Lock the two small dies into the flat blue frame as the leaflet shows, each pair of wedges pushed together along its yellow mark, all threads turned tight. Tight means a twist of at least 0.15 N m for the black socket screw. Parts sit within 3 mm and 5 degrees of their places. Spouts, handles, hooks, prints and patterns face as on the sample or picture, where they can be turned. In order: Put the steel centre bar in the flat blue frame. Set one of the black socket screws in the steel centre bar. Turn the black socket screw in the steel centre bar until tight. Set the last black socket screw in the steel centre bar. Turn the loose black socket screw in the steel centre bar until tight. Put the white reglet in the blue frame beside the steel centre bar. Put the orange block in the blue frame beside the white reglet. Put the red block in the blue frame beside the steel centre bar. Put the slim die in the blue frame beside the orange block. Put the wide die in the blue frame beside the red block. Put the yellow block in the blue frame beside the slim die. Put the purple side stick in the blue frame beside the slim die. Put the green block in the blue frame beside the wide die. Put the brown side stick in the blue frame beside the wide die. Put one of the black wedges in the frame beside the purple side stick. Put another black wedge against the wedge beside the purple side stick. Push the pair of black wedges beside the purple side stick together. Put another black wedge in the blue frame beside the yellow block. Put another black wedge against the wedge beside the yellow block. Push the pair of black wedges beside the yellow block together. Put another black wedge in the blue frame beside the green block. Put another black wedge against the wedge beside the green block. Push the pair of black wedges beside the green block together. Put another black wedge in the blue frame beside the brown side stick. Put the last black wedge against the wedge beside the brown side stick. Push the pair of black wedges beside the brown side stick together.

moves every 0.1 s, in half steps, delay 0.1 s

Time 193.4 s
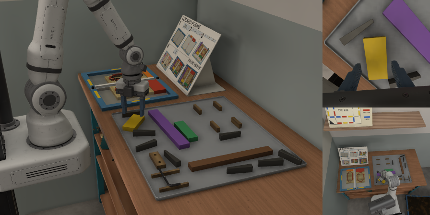C526 R475664570500600500595500468058e428529544

R500530500
R500526500
R500516500
R500506500
hold
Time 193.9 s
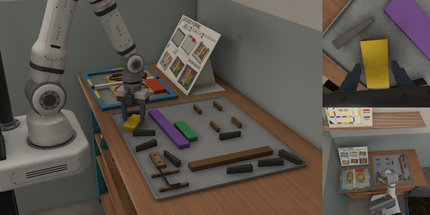C526 R475671570500600500595500468058e435531548

hold
R500500500500500500484
hold
hold
hold
hold
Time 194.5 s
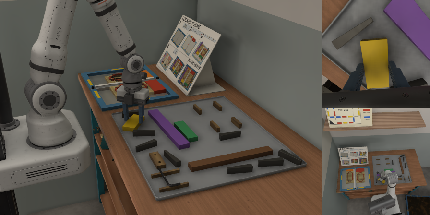C526 R475671570500600500595500468048e435531548

hold
R500494500500500500493
R500476500
R500452503500498500504
R495428513500492500500
R488418528500484500500
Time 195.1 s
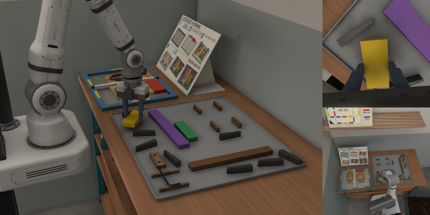C526 R475663571500600500595500470047e427529544

R474438557500482500500
R462468585500482500500
R457492602500484500500
R455498606501484502500
R452500602501484502500
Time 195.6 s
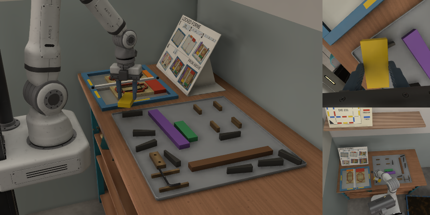C526 R466654591500600499599500485047e420528546

R453502604501482502500
R455502606500482500500
R455502606501484502500
R455502606501484502500
R456502604503484500500
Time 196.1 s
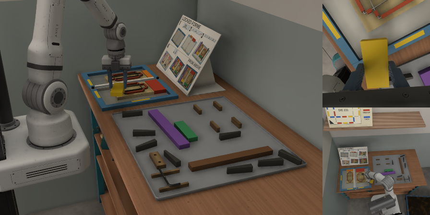C526 R455654617500600499600500499047e422531559

R453500604502482499500
R453500604500482500500
R455502606501484502500
R456502604501484502500
R453502604501484502500
